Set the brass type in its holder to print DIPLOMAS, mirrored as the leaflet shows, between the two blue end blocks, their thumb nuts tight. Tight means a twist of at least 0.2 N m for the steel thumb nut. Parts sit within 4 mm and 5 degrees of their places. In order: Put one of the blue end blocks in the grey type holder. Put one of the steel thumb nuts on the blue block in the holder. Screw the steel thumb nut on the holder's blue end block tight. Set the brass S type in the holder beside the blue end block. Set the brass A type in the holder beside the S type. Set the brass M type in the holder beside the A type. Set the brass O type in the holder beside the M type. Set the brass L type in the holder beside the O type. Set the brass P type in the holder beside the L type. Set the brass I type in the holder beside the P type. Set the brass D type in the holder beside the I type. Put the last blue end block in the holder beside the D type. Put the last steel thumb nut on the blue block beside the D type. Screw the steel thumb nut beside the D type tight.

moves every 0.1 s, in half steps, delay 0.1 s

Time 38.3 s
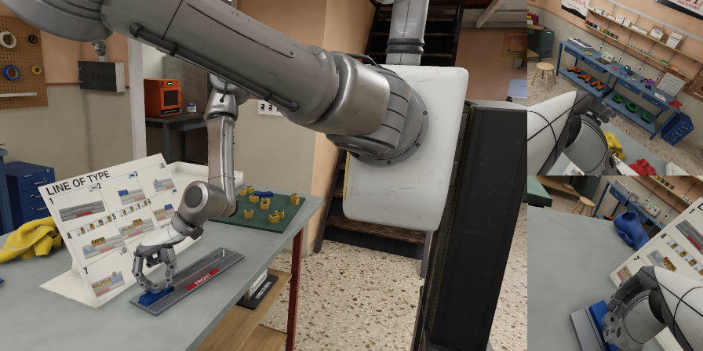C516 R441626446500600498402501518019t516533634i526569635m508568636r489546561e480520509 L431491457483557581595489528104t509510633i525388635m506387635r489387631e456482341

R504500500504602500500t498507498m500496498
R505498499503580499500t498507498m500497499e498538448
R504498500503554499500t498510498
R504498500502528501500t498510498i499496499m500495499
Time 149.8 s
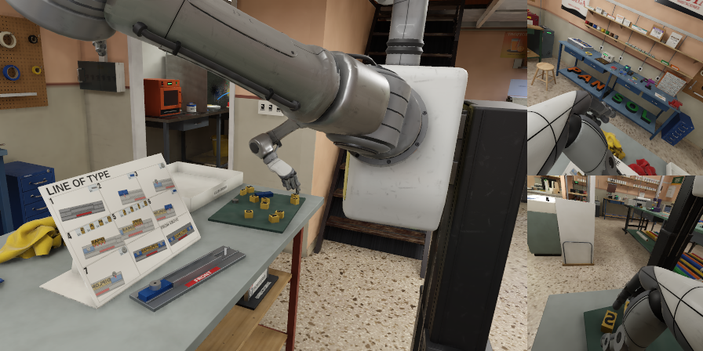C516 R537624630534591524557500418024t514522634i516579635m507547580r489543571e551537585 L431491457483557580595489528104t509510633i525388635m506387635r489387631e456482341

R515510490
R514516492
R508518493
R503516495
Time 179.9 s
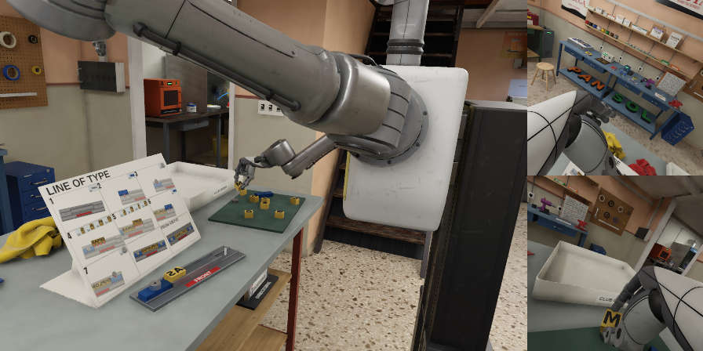C516 R481610596464592515444466575013t515531634i517571635m507548568r488547560e592540587 L431490457483557580595489528104t509510633i525388635m506387635r489387631e456482341

R469496362510494494500t502521493i503479493e441572489
R469498362507492495500t502521493e436576484
R470500363503492495500t502521494i503480494e428576477
R470502363500492496500t502520494e422576471
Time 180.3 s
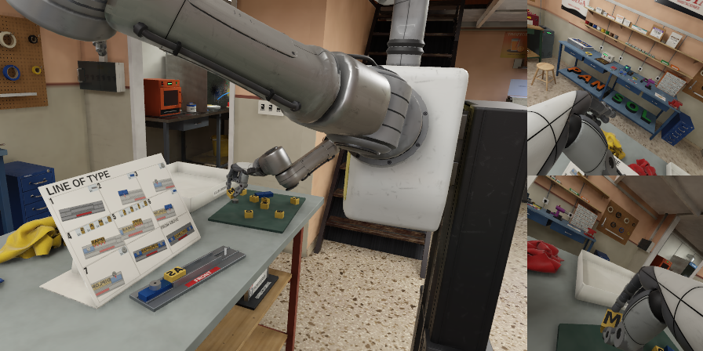C516 R475609568465592520439462570013t515531634i516571635m507548568r488547560e580555583 L431491457483557580595489528104t509510633i525388635m506387635r489387631e456482341

R469500365499490495500t502520494e418574467
R471502366494490494500t502520494e417570459
R472502368490490494500t501519494i503481494e419566453
R472502368487490495500t501519495e419560449
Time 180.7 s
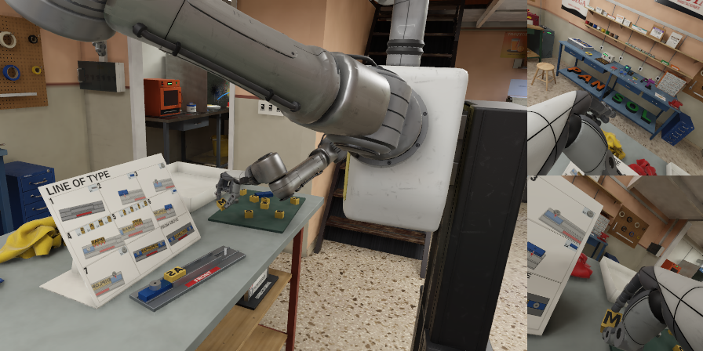C516 R469610540468593516434466567013t515531634i516571635m507548568r488547560e564570575 L431490457483557580595489528104t509510633i525388635m506387635r489387631e456482341

R472504368484490495500t501518495i503482494e421556445
R474504369479488497500t501518495e427550442
R474506372476488498500t501518494e437546441
R473506374473488498500t501519494i503482494e444542440
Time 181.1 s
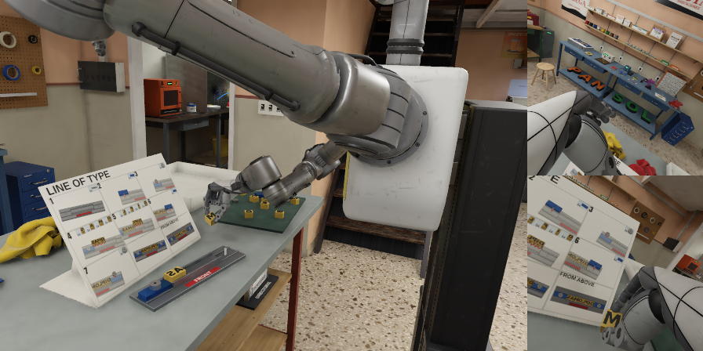C516 R463611512470595502428476565013t515530634i516571635m507548568r488547560e549581562 L431491457483557581595489528104t509510633i525388635m506387635r489387631e456482341

R472508376470488499500t501520494i503481494e452538440
R475512379466486499500t501521493i503480493e462536441
R475514387465486501500t501522493e473532447
R481516408469490501500t501522493e484528456
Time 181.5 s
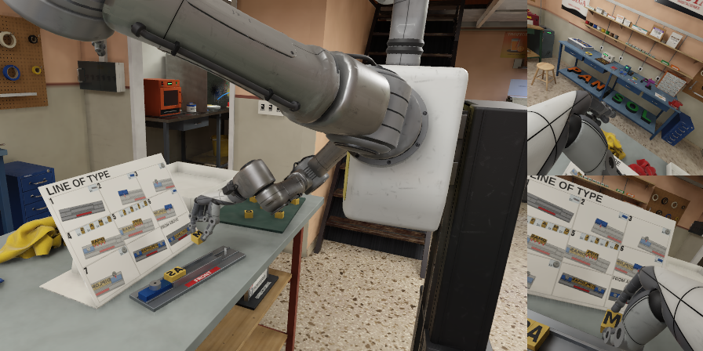C516 R458614484472594478422491562013t515530634i516571635m507548568r488547560e540589549 L431491457483557581595489528104t509510633i525388635m506387635r489387631e456482341

R487516430477492500500t501522493e494522466
R493516459484494500500t501522493e499514481
R498512483492498502500t501522493i504479493e504506493
R502506497t501522493
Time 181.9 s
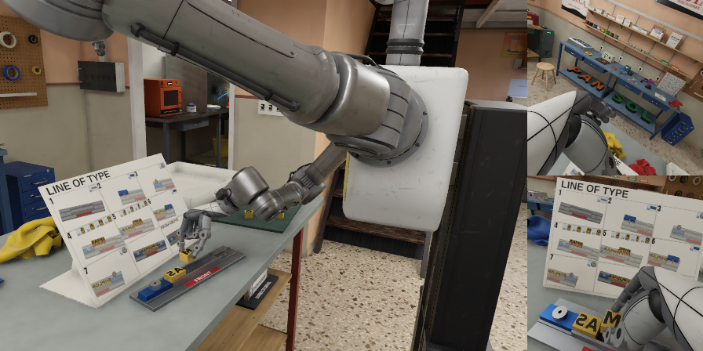C516 R455618471474589464419500559013t515531634i516571635m507548568r488547560e540593544 L431491456483557581595489528104t509510633i525388635m506387635r489387631e456482341

Rt501522493
Rt501522493
R502498501t501523493
Rt501523492i502478492
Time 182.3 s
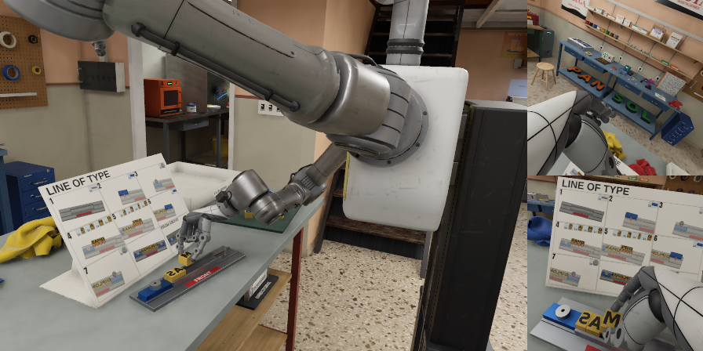C516 R455618470473589463419500559013t515531634i517571635m507548568r488547560e540593544 L431491457483557581595489528104t509510633i525388635m506387635r489387631e456482341

Rt501523492
R503498502t501523493
R504498505t501522493
Rt501522493i504479493
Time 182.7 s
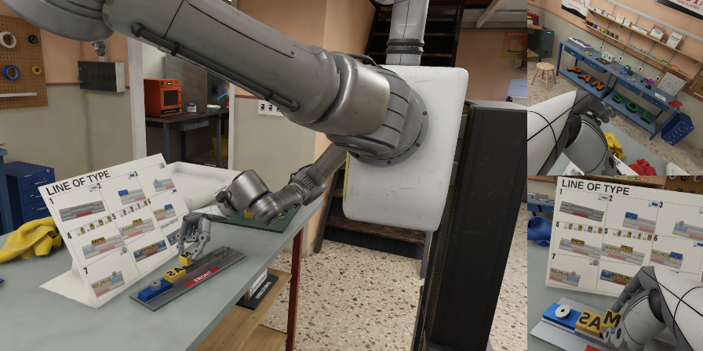C516 R455618471473589463419500559013t515531634i516571635m507548568r488547560e540593544 L431491457483557581595489528104t509510633i525388635m506387635r489387631e456482341

Rt501522493
Rt501521493
Rt501521493
R503500499t501522493
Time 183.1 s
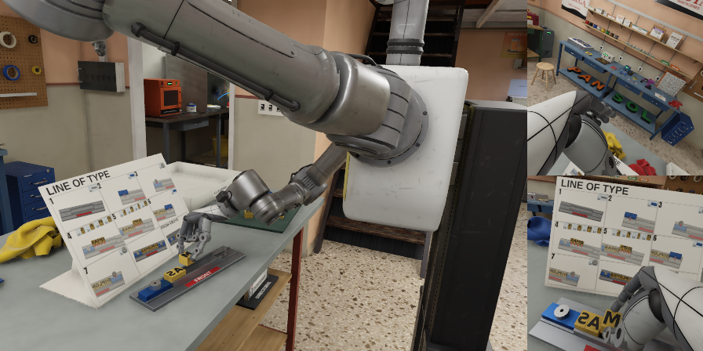C516 R455618471473589463419500559013t515531634i517571635m507548568r488547560e540593544 L431491457483557581595489528104t509510633i525388635m506387635r489387631e456482341

R500506500501502498500t501522493
R500512500t501522493
R500520500500502500500t501522493
R503524499500502500500t501522493
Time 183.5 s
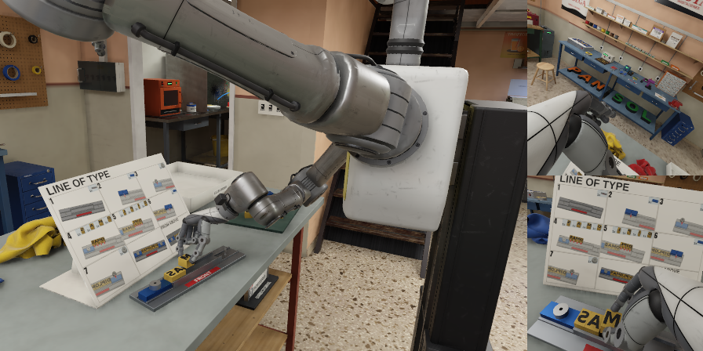C516 R454621471473589464420500560013t515531634i517571635m507548568r488547560e541594543 L431491457483557581595489528104t509510633i525388635m506387635r489387631e456482341

R502524501t501522493
R502518501t501522493
R501512498t501522493
R499506497t501522493
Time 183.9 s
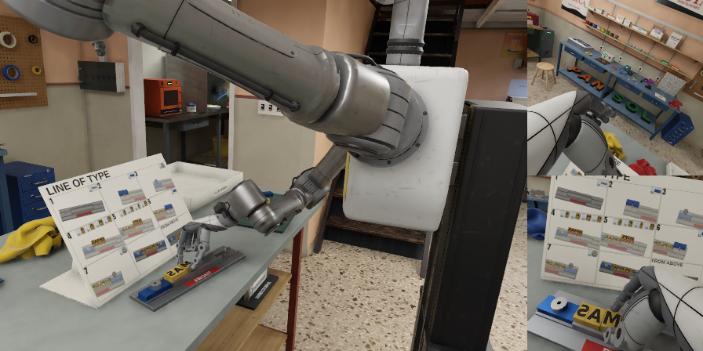C516 R454626470473589464420501560013t515531634i517571635m507548568r488547560e542596542 L431491457483557581595489528104t509510633i525388635m506387635r489387631e456482341

R500502496t501522493
R500498496t501522493
Rt501522493
Rt501522493
Rt501522493
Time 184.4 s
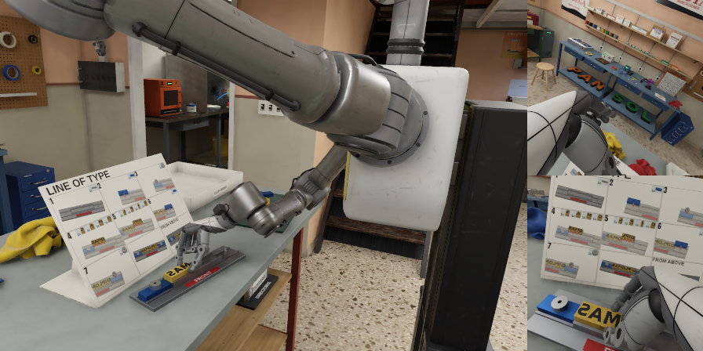C516 R454626470473589464420500560013t515530634i517571635m507548568r488547560e542596542 L431490457483557581595489528104t509510633i525388635m506387635r489387631e456482341

Rt501522493
R499500497t500512497i501488497
Rt500501500i500499500
Rt500499500i500501500
hold
Ri500501500
Rt500499500
Rt500496500i501504500
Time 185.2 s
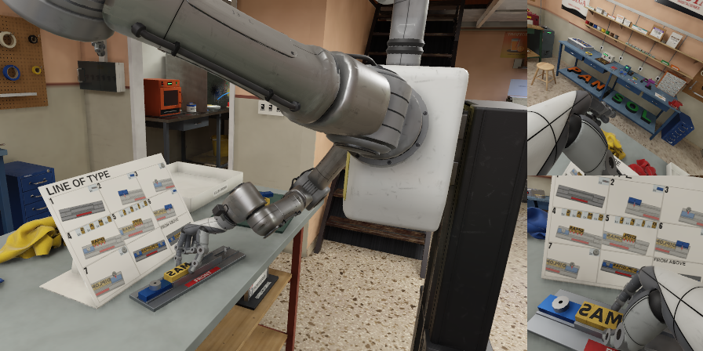C516 R454626470473589464420501560016t515528634i517573635m507548568r488547560e542596541 L431491456483557581595489528104t509510633i525388635m506387635r489387631e456482341

Rt499493500i500506500m500499505r500498505
Rm500499506r501497507
Rt500497500m500500506r501497507
Rm500500507r500499506
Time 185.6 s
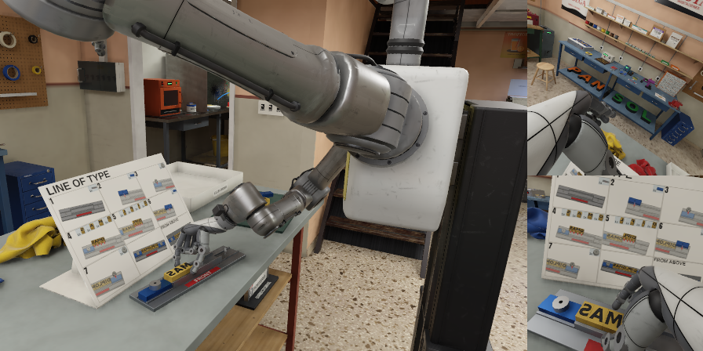C516 R454626470473589464420501560025t514522634i517579635m507547573r489544567e542596541 L431491457483557581595489528104t509510633i525388635m506387635r489387631e456482341

Ri499500500m500500506r500500504
R503494502
R503488502m500500502r500500501e490492506
R502476504502500501500
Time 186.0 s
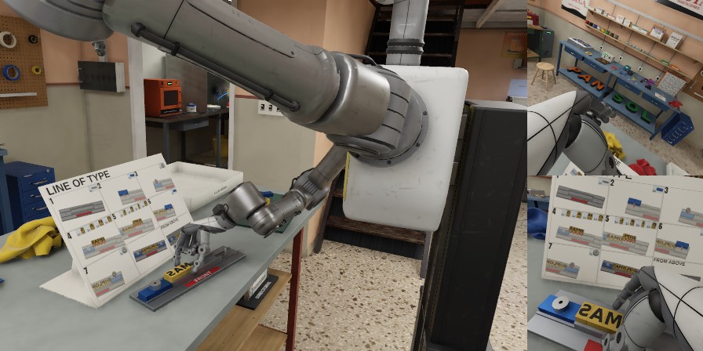C516 R454625470473589464420500560025t514522634i516579635m507547579r489544571e541595542 L431491457483557581595489528104t509510633i525388635m506387635r489387631e456482341

R505464507
R510458522505502503500
R517456547513504505500e504480530
R525462572518506508500e518474545
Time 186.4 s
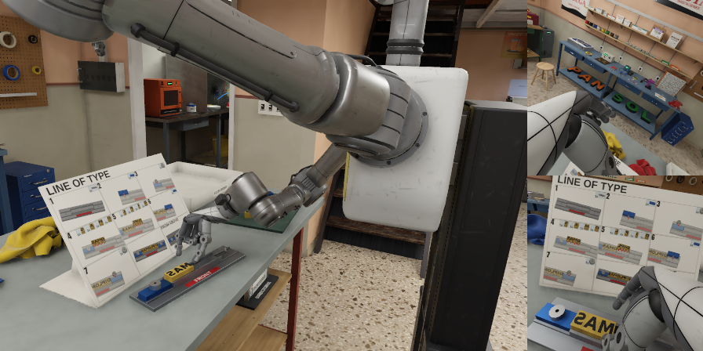C516 R455617475471590469421496561025t514522634i516579635m507547580r489544571e541593546 L431491456483557581595489528104t509510633i525388635m506387635r489387631e456482341

R533474595524508511500e536472558
R537484611528508511500e551468564
R538488619529508510500e559462566
R540492620527508506500e562456565
